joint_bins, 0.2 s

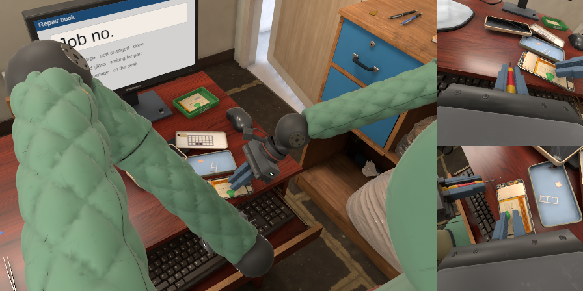R joints 82 64 -115 123 83 -25 -21, 607 -194 30, 19 64 -74, 96 -28 0, 13. L joints 95 -6 -142 122 23 -102 -27, 574 -79 20, 92 2 -40, 2 -100 0, 13. Torso joints 659. Base. Camera 95 211 824, 58 -40 -71, -53 -85 4

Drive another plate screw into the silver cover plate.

128 128 128 128 128 128 128 30 128 128 128 128 128 128 128 0 128 128 128 128
